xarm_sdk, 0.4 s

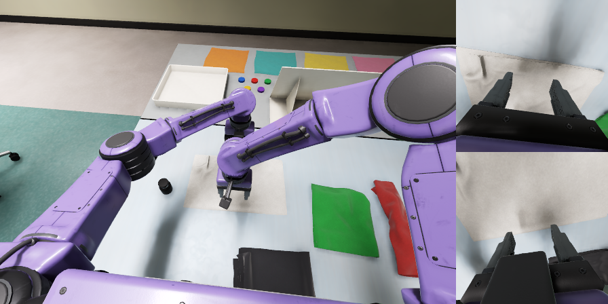R 392 15 79, -1 -1 -100, 0 -100 1, 68. L 567 14 79, -11 0 -99, 0 -100 0, 69. Base. Head 6 54. Camera 122 7 684, 58 6 -81, 10 -100 0
right.set_servo_cartesian([391.8, 14.9, 79.2, 179.3, 0.3, 0.1])
right.set_gripper_position(614)
left.set_servo_cartesian([567.2, 13.9, 79.0, 179.9, 6.0, -0.1])
left.set_gripper_position(620)
base.move(0.0, 0.0, 0.0)
head.move(5.7, 54.4)

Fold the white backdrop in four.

right.set_servo_cartesian([392.0, 14.8, 48.1, 179.4, 0.3, 0.1])
left.set_servo_cartesian([567.0, 13.8, 47.9, 179.9, 6.0, -0.1])
